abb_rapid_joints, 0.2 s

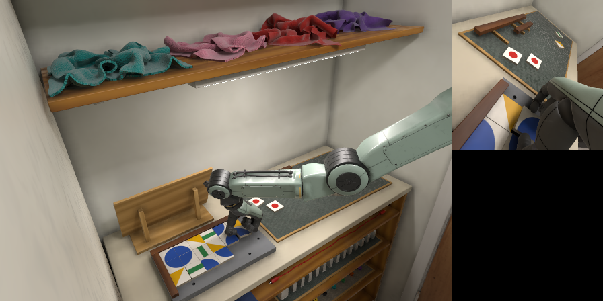R joints -51 45 40 -17 -104 136, 512 429 27, -1 20 -98, 5 -98 -20, 27, tips 21 25 129, 22 88 130, 8 54 76, -14 52 67. Torso joints 712. Camera -152 783 769, 79 -38 -48, -46 -89 -6
MoveAbsJ [-50.8,44.6,40.4,-17.1,-103.9,136.5], vmax, fine, tool0;
g_MoveTo 27.3;
Set_thumb [21.3,24.7,129.1];
Set_index [22.1,87.9,130.2];
Set_middle [7.8,54.1,75.6];
Set_ring [-13.6,52.2,67.1];
Set_torso [711.7];

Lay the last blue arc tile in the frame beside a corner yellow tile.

MoveAbsJ [-50.9,44.4,40.7,-17.2,-104.1,136.4], vmax, fine, tool0;
g_MoveTo 24.7;
Set_thumb [21.3,25.1,129.1];
Set_index [22.1,87.5,130.2];
Set_middle [7.9,53.3,76.2];
Set_ring [-13.6,52.3,67.1];
